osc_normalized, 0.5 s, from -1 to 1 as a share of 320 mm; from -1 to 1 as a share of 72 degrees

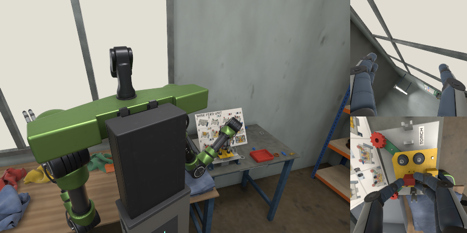R 134 -678 145, 10 -3 -99, -93 35 -10, 19, tips 0 -17 145, 12 18 146, -12 18 146. L 560 323 475, 77 16 62, 60 13 -79, 126, tips 0 75 145, 12 -74 147, -12 -74 147. Base. Camera -555 213 924, 73 -52 -45, -58 -81 -1

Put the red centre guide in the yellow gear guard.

[-0.001, 0.000, -0.010, -0.001, -0.002, -0.001, 0.94, 0.000, 0.000, 0.000, 0.000, 0.000, 0.000, 0.000, 0.000, 0.000, 0.001, 0.001, -0.001, 0.000, 0.000, 0.000, -1.00, 0.000, 0.000, 0.000, 0.000, 0.000, 0.000, 0.000, 0.000, 0.000, 0.000, 0.000, 0.000]
